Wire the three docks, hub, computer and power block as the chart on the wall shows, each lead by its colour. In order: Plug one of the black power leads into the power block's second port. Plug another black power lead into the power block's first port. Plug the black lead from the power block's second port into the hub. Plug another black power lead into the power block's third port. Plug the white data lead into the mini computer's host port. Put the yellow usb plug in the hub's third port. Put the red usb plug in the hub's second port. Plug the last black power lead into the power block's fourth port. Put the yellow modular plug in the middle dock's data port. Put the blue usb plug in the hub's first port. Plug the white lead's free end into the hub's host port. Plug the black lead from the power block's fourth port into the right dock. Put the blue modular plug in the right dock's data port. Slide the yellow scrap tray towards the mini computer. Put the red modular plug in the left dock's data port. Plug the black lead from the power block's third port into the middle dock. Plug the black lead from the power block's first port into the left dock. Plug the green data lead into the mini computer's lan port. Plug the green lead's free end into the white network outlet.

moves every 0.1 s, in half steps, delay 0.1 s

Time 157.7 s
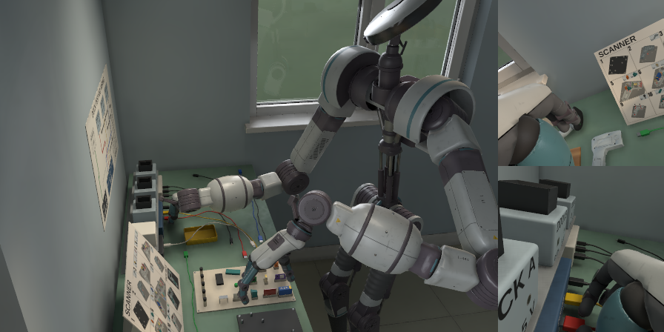C529 R418787660460591512499487599004t521540633i528574637m509556578e547740668 L515712480500600501589500546119t521513652i530370654m506370654e645683455

R513516504513484502500t502499500m500499510
Rm500500508
R500500498t501501500m500500505
Rt501500500m500500503
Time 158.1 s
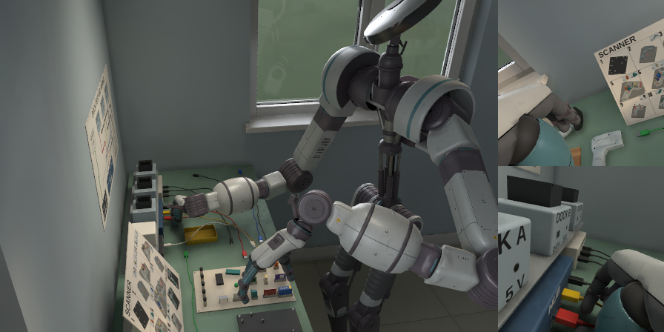C529 R420789661458589515490479597008t523538633i527579636m509554590e551741673 L515712480500600500589500546119t521514652i530370654m506370654e645683455

Rt501502500i500498499m500500502
R500502500t500505500i500494500
R500502500500500498500
Ri500495500
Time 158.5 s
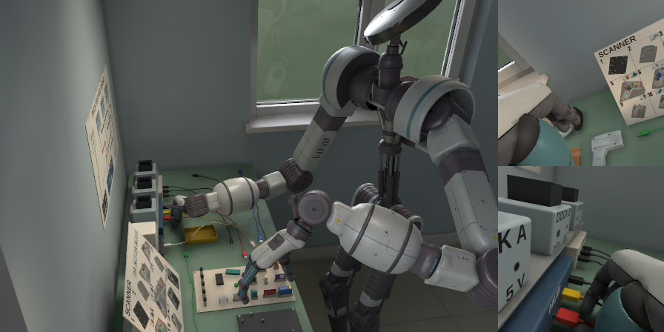C529 R420790661458589515491479597003t524541633i527575636m509554592e551741673 L515712480500600500589500546119t521514652i530370654m506370654e645683455

Rt500502500i501494500
Rt501502500
R498500500t500503500i500498500
R496500501t500500499i500499499
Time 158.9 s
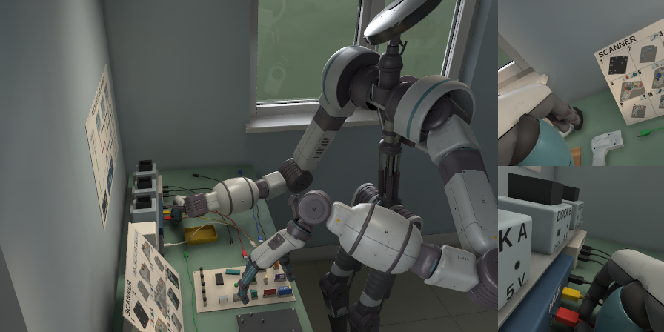C529 R420790661458590515490479597000t524544634i527570636m509554593e551741673 L515712480500600501589500546119t521514652i530370654m506370654e645683455

R492498499t501506497i501492496m500500498
R489498498t502513493i503486492m500499496
R487496496t503517491i504482490
R484498493m500500496
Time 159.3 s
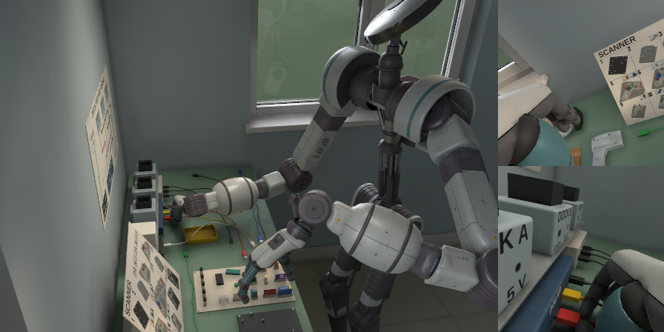C529 R419790661459590515491479597000t523546632i528569635m509554590e550741673 L515712480500600500589500546119t521514652i530370654m506370654e645683455

R482498491m500500496
R479498488t504513494m500500496e481492495
R482500489m500500496
R482498489m500500496
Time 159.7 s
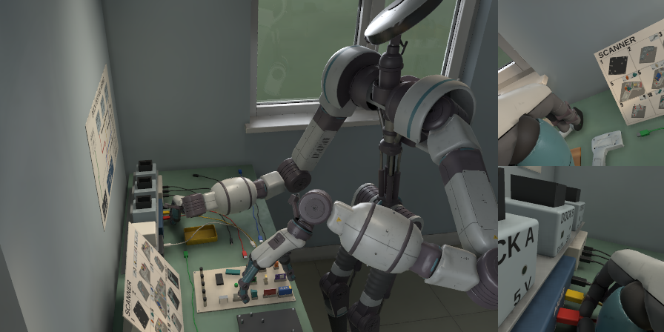C529 R418789661458590515491479597000t523549631i527568635m509554585e549741672 L515712480500600500589500546119t521513652i530370654m506370654e645683455

hold
Rt504513493i504483490m500501497
hold
R484500493t504513494m500501498
R493500497t503507496i502489493m500500502
